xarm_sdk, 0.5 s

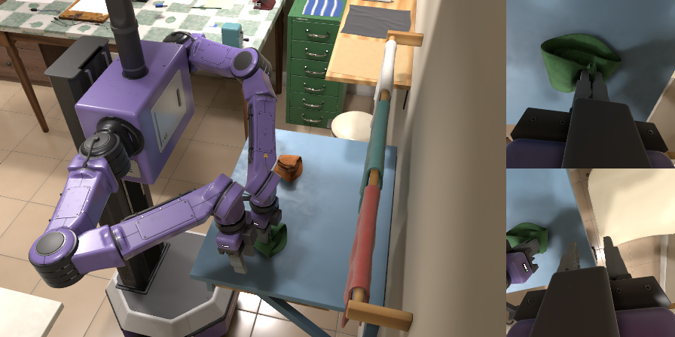R 429 -338 932, 17 -1 -99, -9 -100 0, 40. L 433 -171 814, 0 0 -100, -17 -99 0, 7. Base. Camera 648 -963 1865, -21 69 -70, 97 26 -3
right.set_servo_cartesian([429.2, -337.5, 931.6, -179.9, -9.9, -5.2])
right.set_gripper_position(358)
left.set_servo_cartesian([433.0, -171.4, 814.3, -179.9, -0.2, -9.9])
left.set_gripper_position(63)
base.move(0.0, 0.0, 0.0)

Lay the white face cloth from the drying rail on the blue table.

right.set_servo_cartesian([429.1, -337.6, 931.7, -179.9, -9.9, -5.2])
left.set_servo_cartesian([431.1, -176.6, 814.1, -179.9, -0.2, -10.0])
left.set_gripper_position(117)
